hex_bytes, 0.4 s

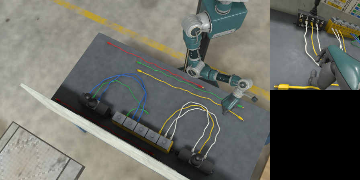R 451 1677 515, 8 96 -25, -85 -6 -52, 13, tips 17 27 106, 17 67 108, 6 44 74, -10 40 66, -21 39 59. Base. Camera 1760, -8 92 38, 100 9 0

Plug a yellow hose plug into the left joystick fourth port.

8BF5B4A5A90180B5E7DBC800800800800800800800800800800800800800800800800800800
